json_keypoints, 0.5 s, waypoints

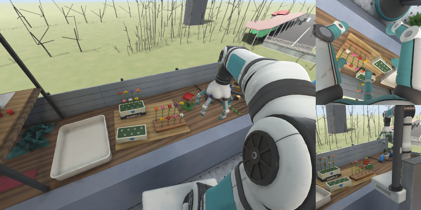R 412 -164 454, 0 0 -100, 15 99 0, 118, tips 0 -71 147, 62 -20 147, 39 53 147, -39 53 147, -62 -20 147. Base. Camera 23 173 865, 74 -12 -67, -16 -99 0
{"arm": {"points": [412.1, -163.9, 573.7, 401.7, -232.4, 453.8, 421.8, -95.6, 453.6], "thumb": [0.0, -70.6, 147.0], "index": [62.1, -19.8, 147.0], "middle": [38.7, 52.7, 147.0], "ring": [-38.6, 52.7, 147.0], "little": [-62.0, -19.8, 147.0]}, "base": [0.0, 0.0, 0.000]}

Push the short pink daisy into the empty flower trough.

{"arm": {"points": [476.8, -135.8, 529.8, 458.8, -183.2, 409.8, 494.5, -88.3, 409.8], "thumb": [0.0, -54.4, 147.0], "index": [41.7, -13.2, 147.0], "middle": [25.5, 35.3, 147.0], "ring": [-25.5, 35.8, 147.0], "little": [-41.6, -13.2, 147.0]}, "base": [0.3, -0.2, 0.000]}
